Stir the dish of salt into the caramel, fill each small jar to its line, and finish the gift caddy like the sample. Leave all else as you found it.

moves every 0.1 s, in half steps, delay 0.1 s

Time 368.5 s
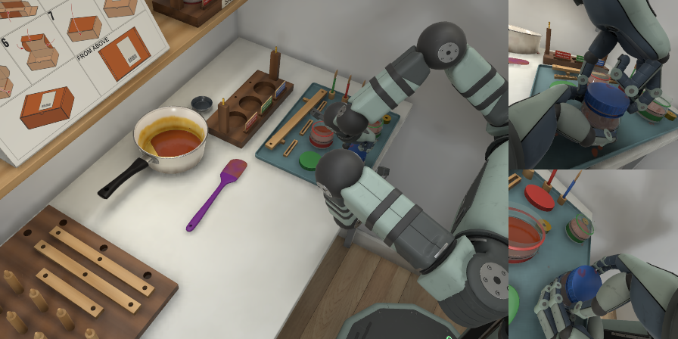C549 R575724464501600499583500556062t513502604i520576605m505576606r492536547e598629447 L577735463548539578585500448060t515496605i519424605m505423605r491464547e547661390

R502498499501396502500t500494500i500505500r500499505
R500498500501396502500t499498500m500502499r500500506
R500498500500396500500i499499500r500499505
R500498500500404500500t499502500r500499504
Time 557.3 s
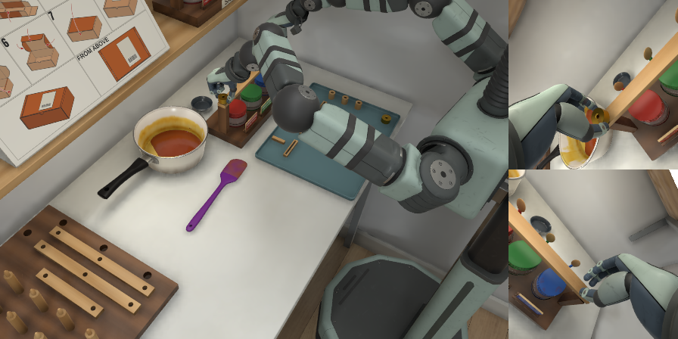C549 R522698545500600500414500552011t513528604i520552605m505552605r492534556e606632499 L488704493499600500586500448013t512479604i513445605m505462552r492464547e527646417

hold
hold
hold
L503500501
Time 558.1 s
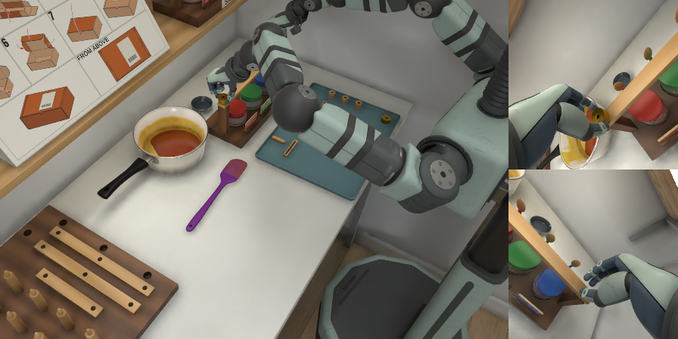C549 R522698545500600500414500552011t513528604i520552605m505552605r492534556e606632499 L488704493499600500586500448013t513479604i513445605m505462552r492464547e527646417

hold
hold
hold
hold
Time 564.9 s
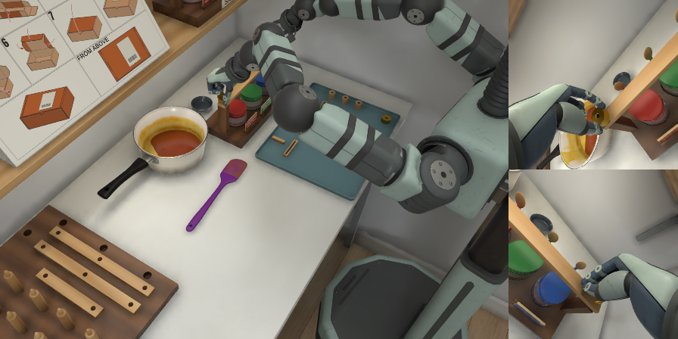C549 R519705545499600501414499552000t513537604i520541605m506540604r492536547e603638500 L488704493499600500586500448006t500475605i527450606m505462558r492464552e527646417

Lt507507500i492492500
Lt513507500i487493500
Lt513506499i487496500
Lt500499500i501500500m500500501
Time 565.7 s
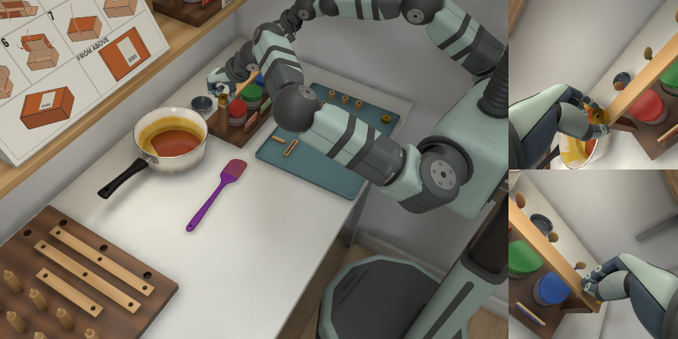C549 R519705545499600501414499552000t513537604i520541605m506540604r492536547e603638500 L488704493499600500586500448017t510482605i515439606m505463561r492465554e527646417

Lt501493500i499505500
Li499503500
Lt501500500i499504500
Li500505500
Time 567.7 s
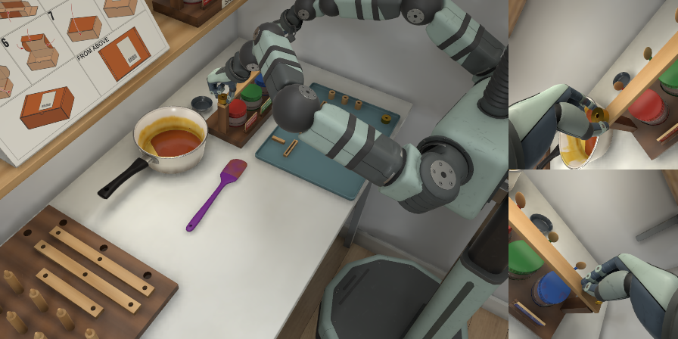C549 R519705545499600501414499552000t513537604i520541605m506540604r492536547e603638500 L488704493499600500586500448012t512478605i512444605m506463553r492466548e527646417

hold
Lr500499500
hold
hold
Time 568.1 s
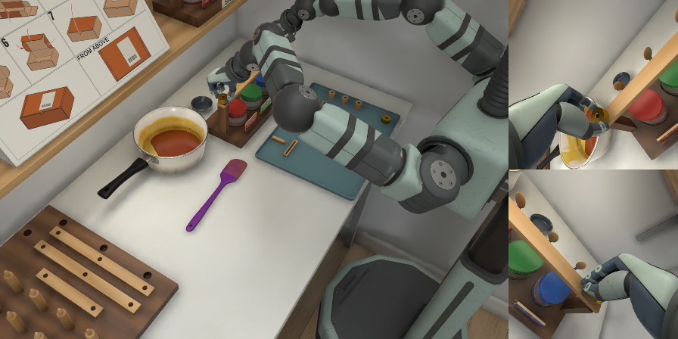C549 R519705545499600501414499552000t513537604i520541605m506540604r492536547e603638500 L488704493499600500586500448012t512478605i512444605m506463553r492465547e527646417

hold
hold
L501500502
hold
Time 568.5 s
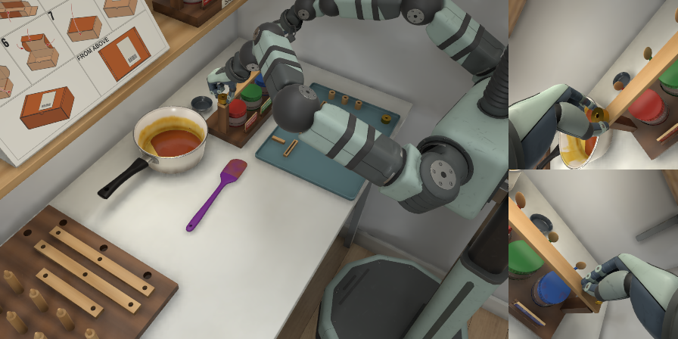C549 R519705545499600501414499552000t513537604i520541605m506540604r492536547e603638500 L488704493499600500586500448012t512478605i512444605m506463553r492464547e527646417

hold
Lt501493499i501507499m500500501r500500501
Lt500502500i500497500m500500502
Lt500505500i500495500r500501502
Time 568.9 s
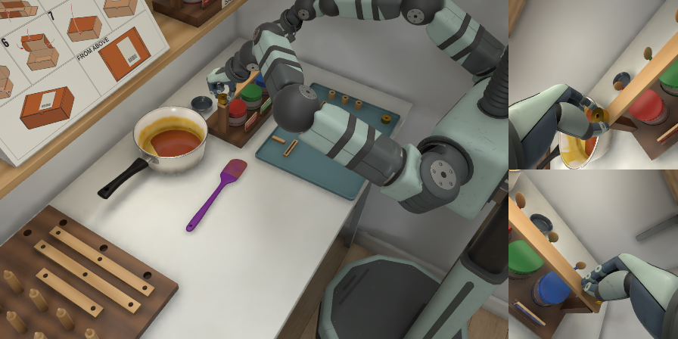C549 R519705545499600501414499552000t513537604i520541605m506540604r492536547e603638500 L488704493499600500586500448013t512479605i512444606m506463553r492464548e527646417

Lm500500502r500501502
Lt501502500i499497500m500500502
Lr500500502
Lt502500500m500500502
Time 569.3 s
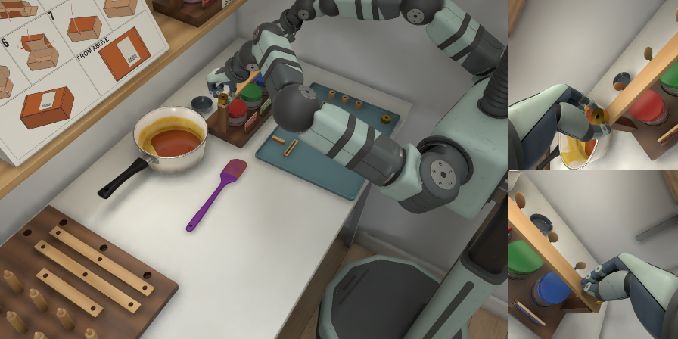C549 R519705545499600501414499552000t513537604i520541605m506540604r492536547e603638500 L488704493499600500586500448019t512483605i512439605m506463556r492465550e527646417

Lt501496500i500504500
Lt501491499i501509499r500500501
Lt500487498i502513498
Lt498488498i502512498m500500501
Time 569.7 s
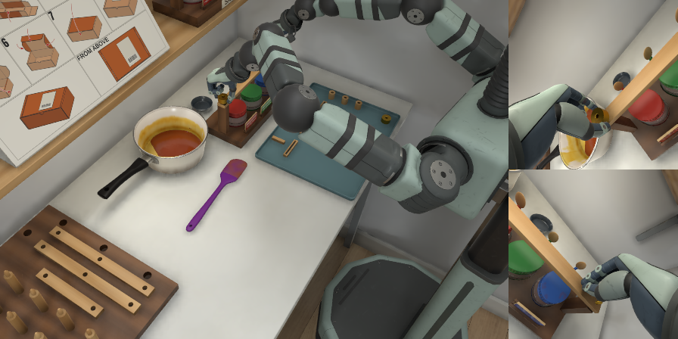C549 R519705545499600501414499552000t513537604i520541605m506540604r492536547e603638500 L488704493499600500586500448015t514480605i512443605m506463557r492465551e527646417

hold
Lt497489497i502510497r500500501
Lt496488498i503510497
Lt495487498i504511497
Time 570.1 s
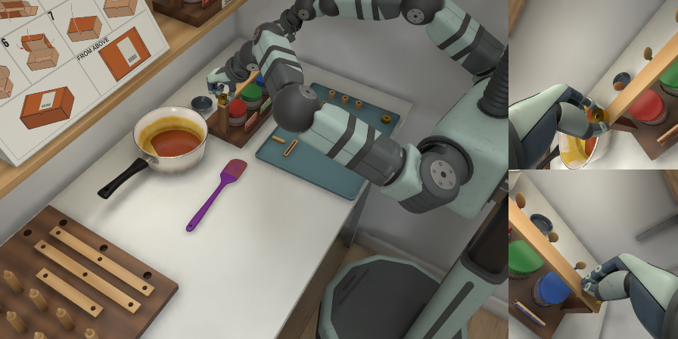C549 R519705545499600501414499552000t513537604i520541605m506540604r492536547e603638500 L488704493499600500586500448012t512479605i513445606m506463558r492465552e527646417

Lt495486498i505511497
Lt496485498i505512497
Lt497484498i503513497
hold
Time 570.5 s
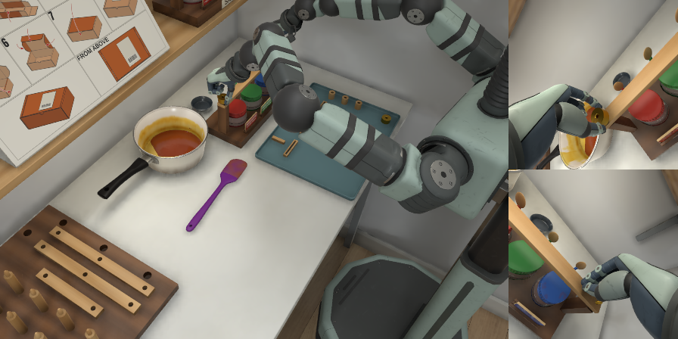C549 R519705545499600501414499552000t513537604i520541605m506540604r492536547e603638500 L488704493500600500586500448010t505477605i520446606m506463558r492465552e527646417

Lt496496500i503503500
Lt495499499i504500499
Lt495500499i504498500m500500501
Lt499503500i501496500
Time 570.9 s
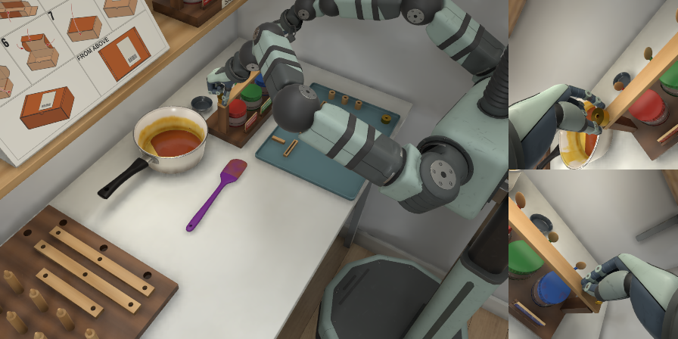C549 R519705545499600501414499552000t513537604i520541605m506540604r492536547e603638500 L488704493499600500586500448006t497474605i526449605m506463558r492465552e527646417

Lt506507500i495493500
Lt513508501i488492500
Lt516507500i486494500
Lt512502500i490499500
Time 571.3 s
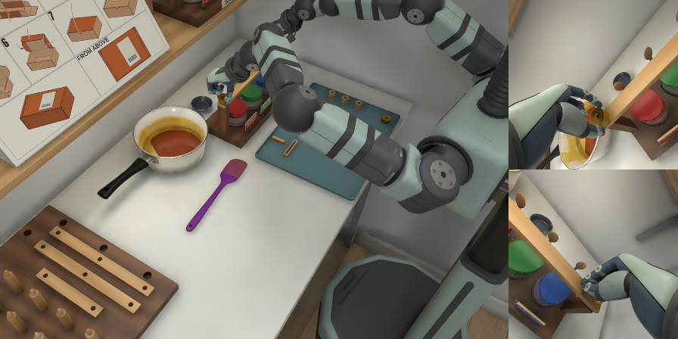C549 R519705545499600501414499552000t513537604i520541605m506540604r492536547e603638500 L488704493499600500586500448016t505480605i520441606m506463559r492465552e527646417

Lt506495499i495506499
Lt502489498i500512498
Lt501487498i502513498
Lt498489498
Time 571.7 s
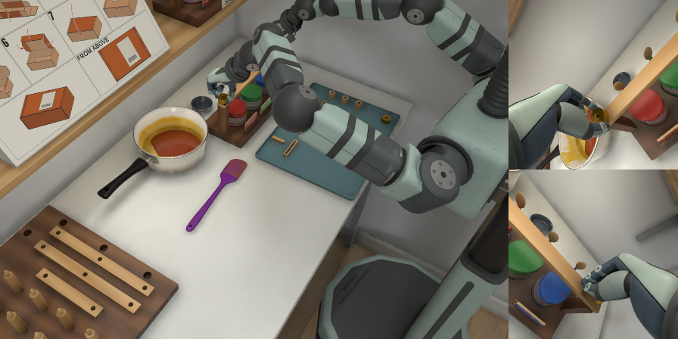C549 R519705545499600501414499552000t513537604i520541605m506540604r492536547e603638500 L488704493499600500586500448013t513480605i512444605m506463559r492465552e527646417

Lt497489498
Lt496488497i502510497
Lt496487498i504511497
Lt496486498i505511497
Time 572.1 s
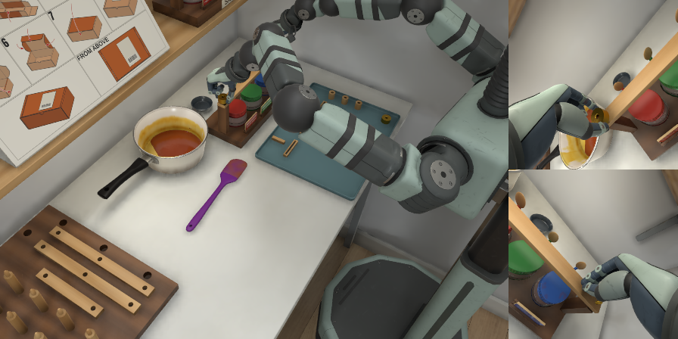C549 R519705545499600501414499552000t513537604i520541605m506540604r492536547e603638500 L488704493499600500586500448012t510479605i514445606m506463559r492465552e527646417

Lt496485498i504512497
Li503512497
Lt499485498i501513497
Lt501485498
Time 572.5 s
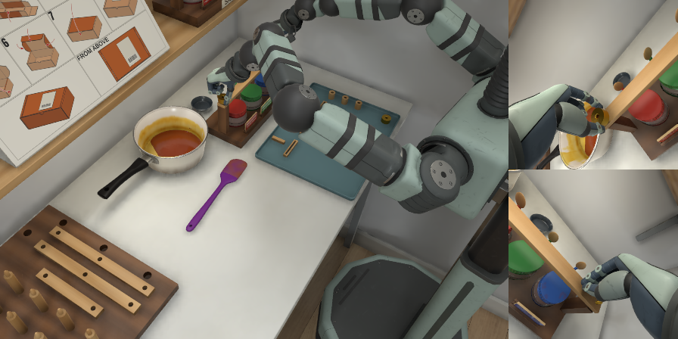C549 R519705545499600501414499552000t513537604i520541605m506540604r492536547e603638500 L488704493499600500586500448009t504477605i521447606m506463559r492465552e527646417

Lt495497500i503501500
Lt495500499i505498499
Lt496502499i503497499
Lt503505500i498494500
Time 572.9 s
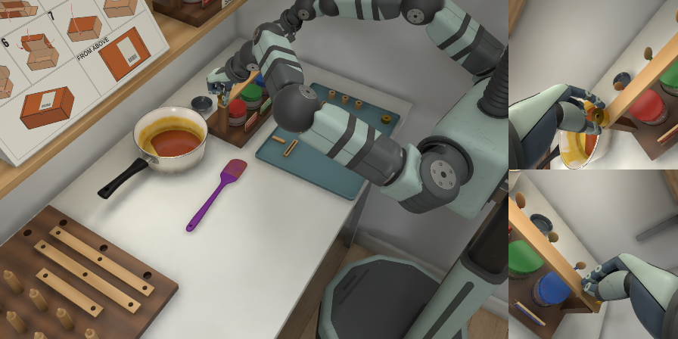C549 R519705545499600501414499552000t513537604i520541605m506540604r492536547e603638500 L488704493499600500586500448006t497474605i526449606m506463559r492465552e527646417

Lt510508500i490492500
Lt515507500i485493500
Lt514504500i488497500
Lt509498500i494503500
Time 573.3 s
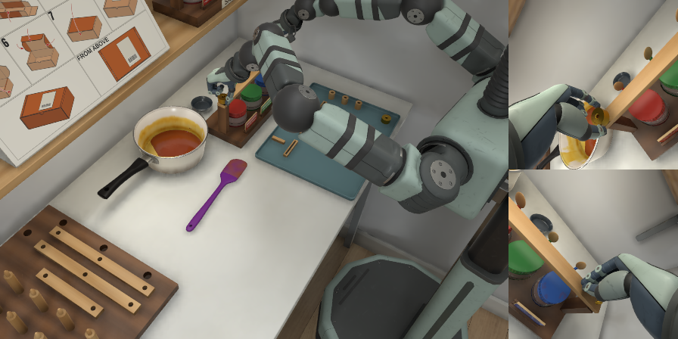C549 R519705545499600501414499552000t513537604i520541605m506540604r492536547e603638500 L488704493499600500586500448017t508481605i516440605m506463559r492465552e527646417

Lt504491499i499510499
Lt501487498i501513498
Lt498488498i502511498
hold
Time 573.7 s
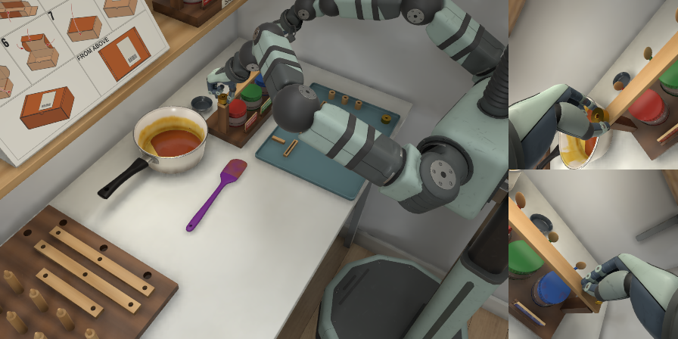C549 R519705545499600501414499552000t513537604i520541605m506540604r492536547e603638500 L488704493499600500586500448012t513479605i513445605m506463559r492465552e527646417

Lt497489497
Lt496488498i503511497
Lt495487498i504511497
Lt496486498i505512497
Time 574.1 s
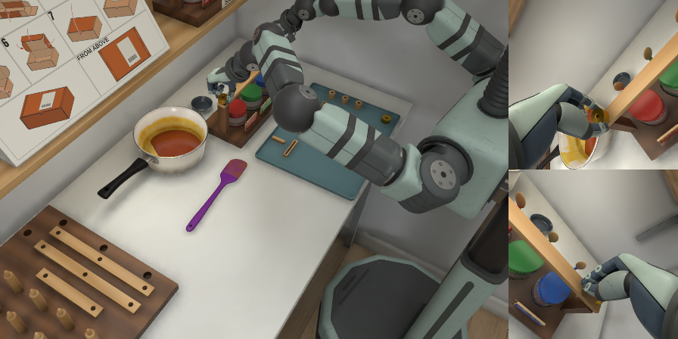C549 R519705545499600501414499552000t513537604i520541605m506540604r492536547e603638500 L488704493499600500586500448012t510479605i515445606m506463559r492465552e527646417

Lt497485498i504512497
Lt498485498i502513497
Lt500485498
Lt496496500i503502500
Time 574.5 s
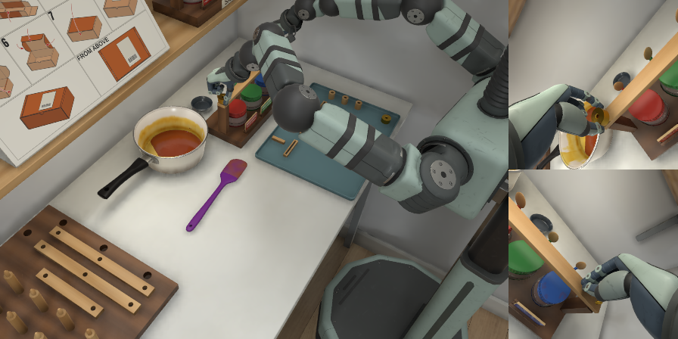C549 R519705545499600501414499552000t513537604i520541605m506540604r492536547e603638500 L488704493499600500586500448007t502475605i523448606m506463559r492465552e527646417

Lt495499499i505499499
Lt495501499
Lt500503500i500496500
Lt507507500i493493500
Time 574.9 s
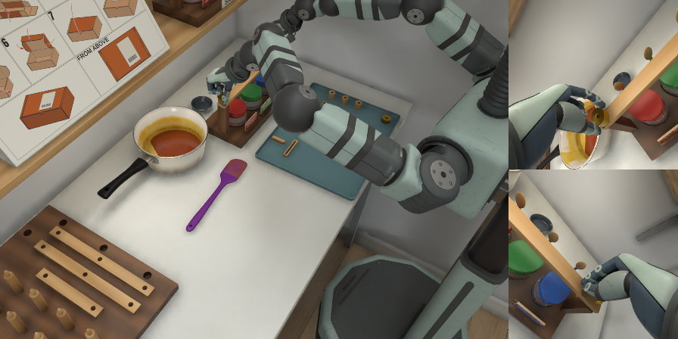C549 R519705545499600501414499552000t513537604i520541605m506540604r492536547e603638500 L488704493499600500586500448006t496475604i528448605m506463559r492465552e527646417

Lt514508500i487492500
Lt515506500i486494500
Lt511501500i491500500
Lt506494499i497507499
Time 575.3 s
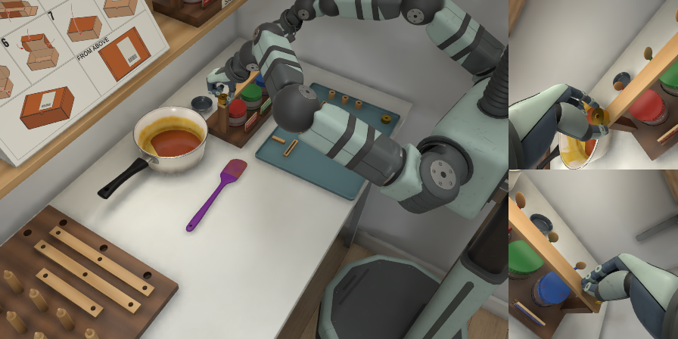C549 R519705545499600501414499552000t513537604i520541605m506540604r492536547e603638500 L488704493499600500586500448018t510482605i514440606m506463559r492465552e527646417

Lt502488498i501512498
Lt498488498i502512498
hold
Lt497489498
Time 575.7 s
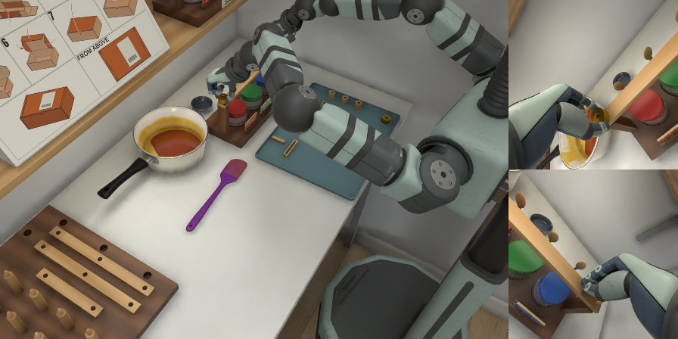C549 R519705545499600501414499552000t513537604i520541605m506540604r492536547e603638500 L488704493499600500586500448012t512479605i513445605m506463559r492465552e527646417

Lt497488498i503510497
Lt496487498i504511497
Lt496486498i505511497
Lt497485498i504512497
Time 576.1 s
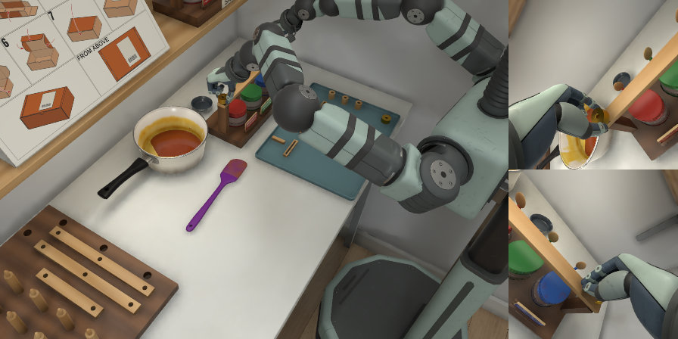C549 R519705545499600501414499552000t513537604i520541605m506540604r492536547e603638500 L488704493499600500586500448011t508478605i517445606m506463559r492465552e527646417

Lt497485498i502512497
Lt499485498i500512497
Lt496496500i503503500
Lt496498500i504501500
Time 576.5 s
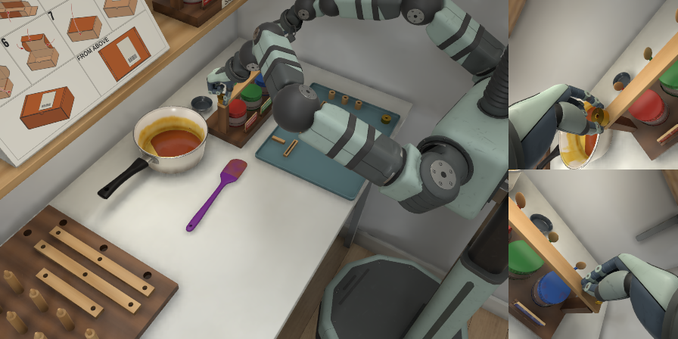C549 R519705545499600501414499552000t513537604i520541605m506540604r492536547e603638500 L488704493499600500586500448006t501475605i523449606m506463559r492465552e527646417

Lt495500499i505499500
Lt498502500i502497500
Lt504506500i496493500
Lt512508500i489492499
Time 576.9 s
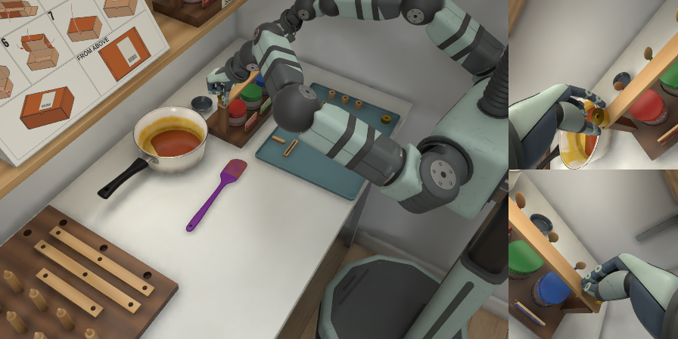C549 R519705545499600501414499552000t513537604i520541605m506540604r492536547e603638500 L488704493499600500586500448008t496476605i528447606m506463559r492465552e527646417

Lt516507500i485493500
Lt513503500i489498500
Lt507496499i495504499
Lt502490498i499511498
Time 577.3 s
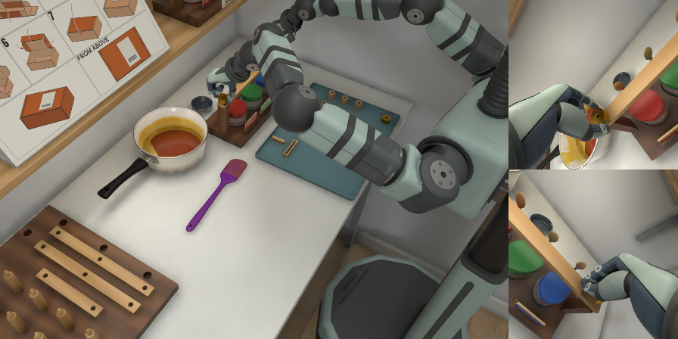C549 R519705545499600501414499552000t513537604i520541605m506540604r492536547e603638500 L488704493499600500586500448018t512482605i513440606m506463559r492465552e527646417

Lt500487498i501513498
Lt498489498
Lt498489498i502510498
Lt497489497i503510497
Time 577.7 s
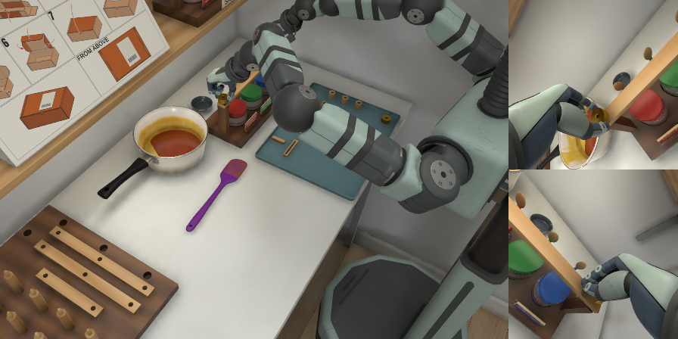C549 R519705545499600501414499552000t513537604i520541605m506540604r492536547e603638500 L488704493499600500586500448012t512479605i512445606m506463559r492465552e527646417

Lt496488498i504510497
Lt496487498i505511497
Lt496486498i505511497
Lt497485498i504512497
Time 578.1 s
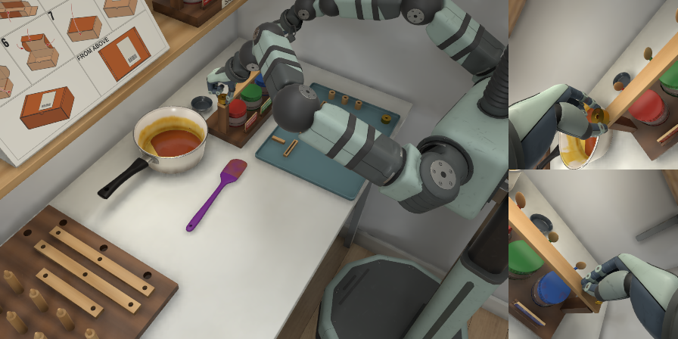C549 R519705545499600501414499552000t513537604i520541605m506540604r492536547e603638500 L488704493499600500586500448011t507478605i518446606m506463559r492465552e527646417

Lt498485498i501512497
Lt500485498i499512497
Lt496497500i503501500
Lt495500499i505499500
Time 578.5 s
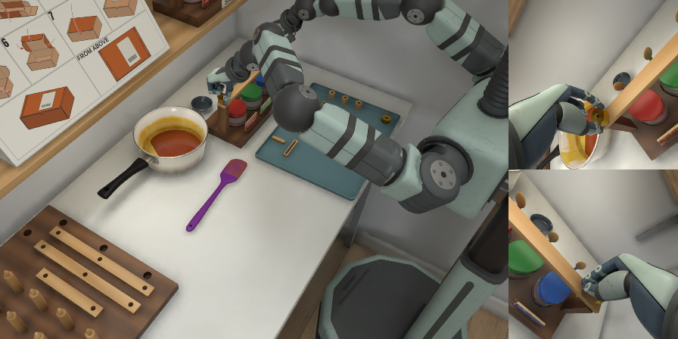C549 R519705545499600501414499552000t513537604i520541605m506540604r492536547e603638500 L488704493499600500586500448005t500474605i524449606m506463559r492465552e527646417

Lt496501500i504497500
Lt501504500i499495500
Lt508507500i491492500
Lt515507500i486493500
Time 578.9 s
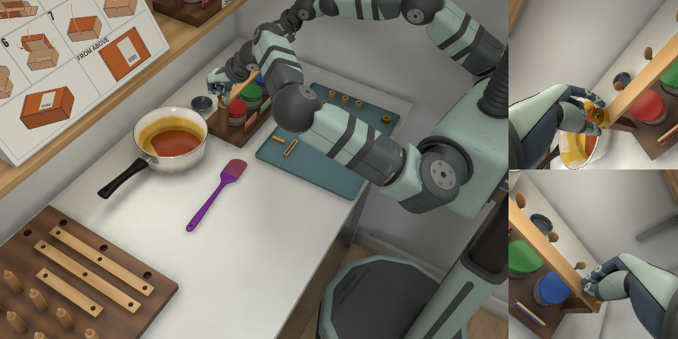C549 R519705545499600501414499552000t513537604i520541605m506540604r492536547e603638500 L488704493499600500586500448008t496476605i528447606m506463559r492465552e527646417

Lt515506500i487495500
Lt510500499i492502499
Lt504492499i498508499
Lt501487498i501513498
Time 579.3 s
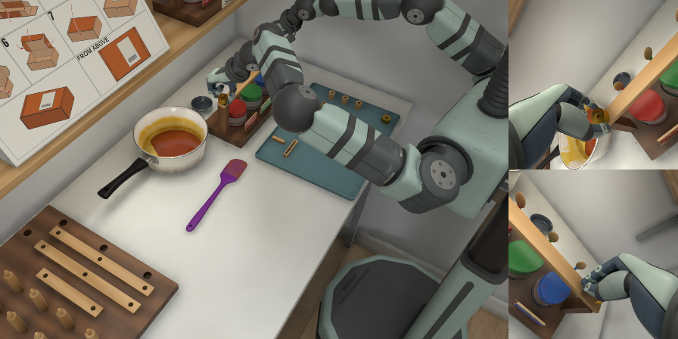C549 R519705545499600501414499552000t513537604i520541605m506540604r492536547e603638500 L488704493499600500586500448016t513481605i512441605m506463559r492465552e527646417

Lt498488498i502512498
hold
Lt497489497i502510497
Lt496488498i503510497
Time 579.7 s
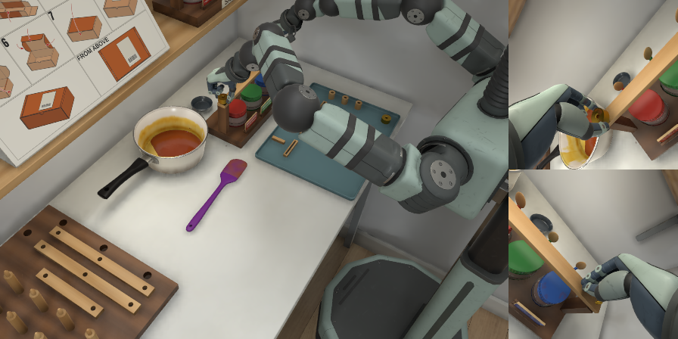C549 R519705545499600501414499552000t513537604i520541605m506540604r492536547e603638500 L488704493499600500586500448012t512479605i513445605m506463559r492465552e527646417

Lt496487498i504511497
Lt496486498i505511497
Lt497485498i504512497
L500500500t498485498i503513497
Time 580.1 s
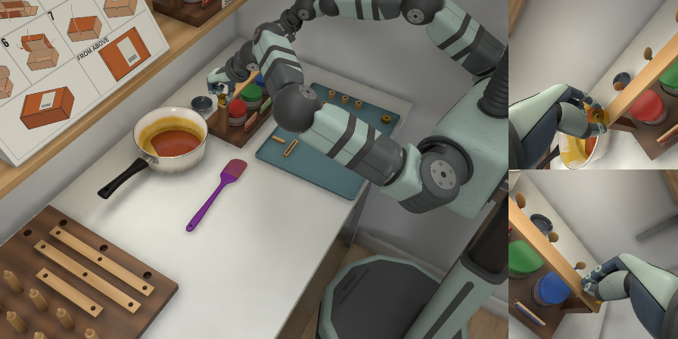C549 R519705545499600501414499552000t513537604i520541605m506540604r492536547e603638500 L488704493499600500586500448011t507478605i518446606m506463559r492465552e527646417

Lt499485498
Lt496496500i503502500
Lt495499500i503499500
Lt495501499i504498500
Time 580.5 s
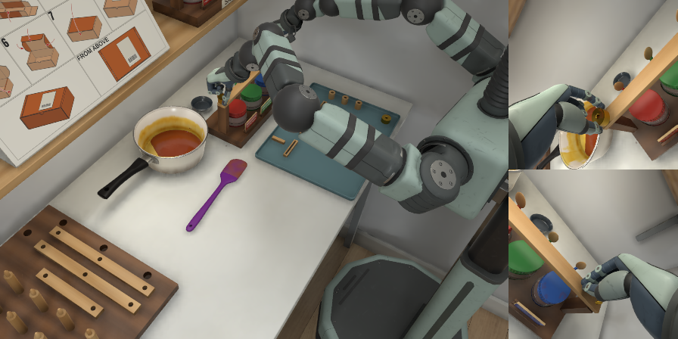C549 R519705545499600501414499552000t513537604i520541605m506540604r492536547e603638500 L488704493499600500586500448006t499474605i525449606m506463559r492465552e527646417

Lt499503500i501496500
L503500501t506506500i495493500
Lt513508500i488492500
Lt516506500i486494500
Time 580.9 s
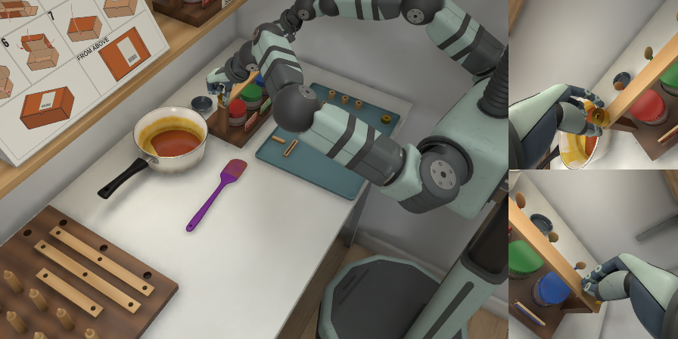C549 R519705545499600501414499552000t513537604i520541605m506540604r492536547e603638500 L488704493499600500586500448010t498477605i526445606m506463559r492465552e527646417

Lt512502500i490499500
Lt506495499i495506499
Lt502489498i500512498
Lt501487498i502513498
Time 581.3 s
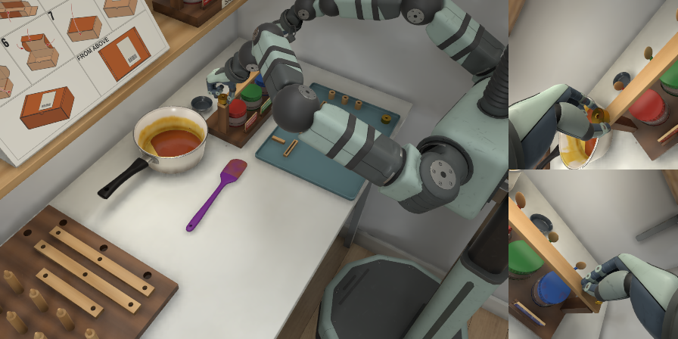C549 R519705545499600501414499552000t513537604i520541605m506540604r492536547e603638500 L488704493500600500586500448015t513480605i512443605m506463559r492465552e527646417

Lt498488498i502510498
Lt497489498
Lt496488497i502510497
Lt496487498i504510497
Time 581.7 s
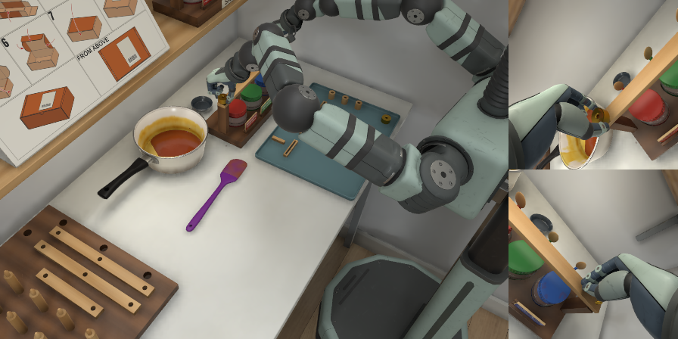C549 R519705545499600501414499552000t513537604i520541605m506540604r492536547e603638500 L488704493499600500586500448012t512479605i513445606m506463559r492465552e527646417

Lt496486498i505511497
Lt496485498i504511497
Lt498485498i503512497
Lt499485498i501512497
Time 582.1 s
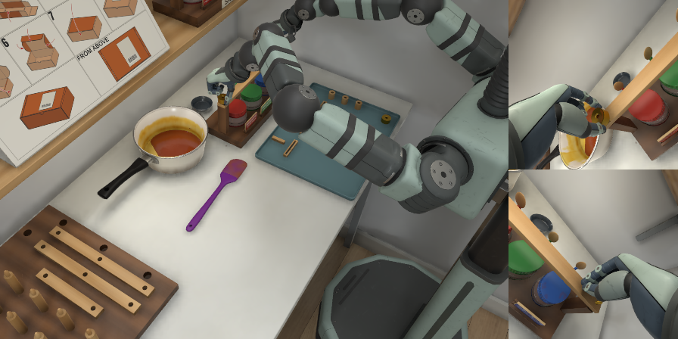C549 R519705545499600501414499552000t513537604i520541605m506540604r492536547e603638500 L488704493500600500586500448010t505477605i520447606m506463559r492465552e527646417

Lt501485498i500512497
Lt496497500i504501500
Lt495500499i505498500
Lt496502500i503497500
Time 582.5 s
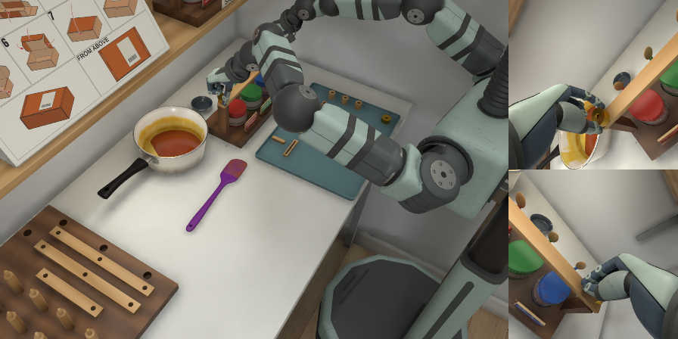C549 R519705545499600501414499552000t513537604i520541605m506540604r492536547e603638500 L488704493499600500586500448006t499474605i526449606m506463559r492465552e527646417

Lt502505500i497494500
Lt510508500i490492500
Lt515507500i485493500
Lt514504500i488497500
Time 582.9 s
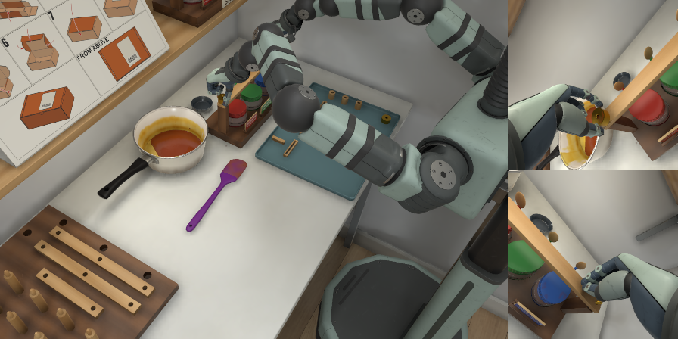C549 R519705545499600501414499552000t513537604i520541605m506540604r492536547e603638500 L488704493499600500586500448014t502479605i521442606m506463559r492465552e527646417

Lt509498499i494503499
Lt504491498i499510498
Lt501487498i501513498
Lt498488498i501511498
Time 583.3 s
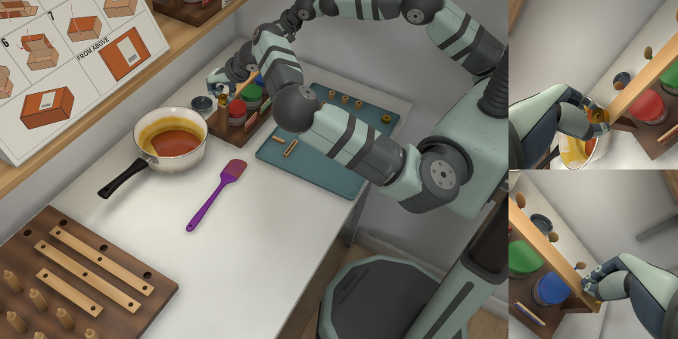C549 R519705545499600501414499552000t513537604i520541605m506540604r492536547e603638500 L488704493500600499586500448013t513480605i513444605m506463559r492465552e527646417

hold
Lt497488497i503510497
Lt497488497i504510497
Lt496487498i505511497
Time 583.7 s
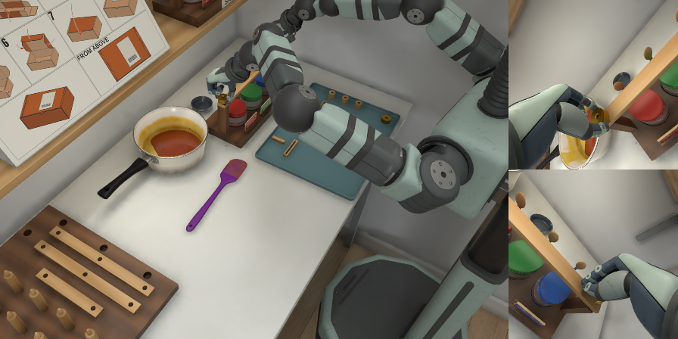C549 R519705545499600501414499552000t513537604i520541605m506540604r492536547e603638500 L488704493499600500586500448012t511479605i513445605m506463559r492465552e527646417

Lt496486498i505511497
Lt496485498i503512497
Lt498484498i502512497
Li500512497
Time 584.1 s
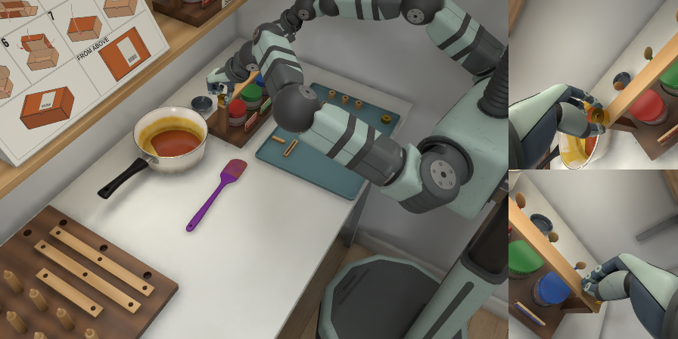C549 R519705545499600501414499552000t513537604i520541605m506540604r492536547e603638500 L488704493499600500586500448009t504477605i521447605m506463559r492465552e527646417

Lt496496500i503502500
Lt495500500i504499500
Lt496501499i504498500
Lt500504500i500495500
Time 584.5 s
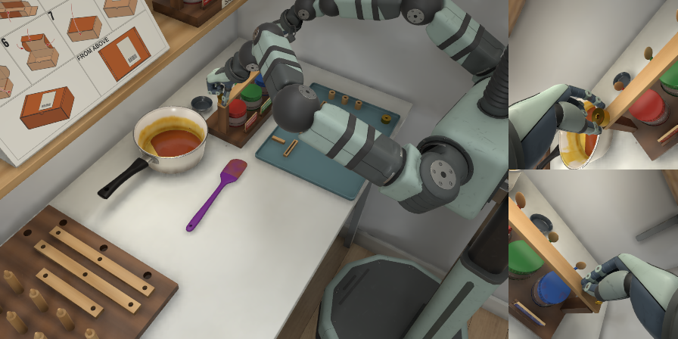C549 R519705545499600501414499552000t513537604i520541605m506540604r492536547e603638500 L488704493499600500586500448006t497474605i527449606m506463559r492465552e527646417

Lt507507500i493493500
Lt514508501i487492500
Lt515506500i486495500
Lt511500500i491500500
